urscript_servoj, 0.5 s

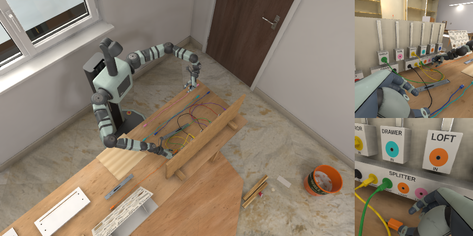R joints 79 45 76 81 12 13 -30, 653 -170 40, 22 64 -74, 95 -31 1, 14, tips 12 21 104, 13 58 105, 5 37 62, -8 34 55. L joints 92 62 91 69 61 -54 -78, 507 280 202, -40 -68 -62, -86 51 0, 15, tips 13 -20 104, 12 -59 105, 5 -37 62, -8 -34 55. Torso joints 712. Base. Camera 955 -821 1892, -20 44 -88, 87 49 5
servoj([1.3779, 0.7804, 1.3185, 1.4113, 0.2158, 0.2263, -0.5248]) # right
rq_move(211) # right
set_thumb([0.012, 0.021, 0.104]) # right
set_index([0.013, 0.058, 0.105]) # right
set_middle([0.005, 0.037, 0.062]) # right
set_ring([-0.008, 0.034, 0.055]) # right
servoj([1.6103, 1.0819, 1.5877, 1.2123, 1.0676, -0.9509, -1.3652]) # left
rq_move(207) # left
set_thumb([0.013, -0.020, 0.104]) # left
set_index([0.012, -0.059, 0.105]) # left
set_middle([0.005, -0.037, 0.062]) # left
set_ring([-0.008, -0.034, 0.055]) # left
set_torso([0.712])
set_base([0.000, 0.000, 0.0000])

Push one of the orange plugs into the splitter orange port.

servoj([1.3252, 0.7055, 1.2924, 1.3123, 0.1513, 0.1878, -0.5511]) # right
rq_move(238) # right
set_thumb([0.013, 0.026, 0.105]) # right
set_index([0.013, 0.051, 0.105]) # right
set_middle([0.005, 0.037, 0.063]) # right
set_ring([-0.008, 0.034, 0.056]) # right
rq_move(206) # left
set_thumb([0.012, -0.020, 0.105]) # left
set_middle([0.005, -0.037, 0.063]) # left
set_base([0.000, 0.000, -0.0002])
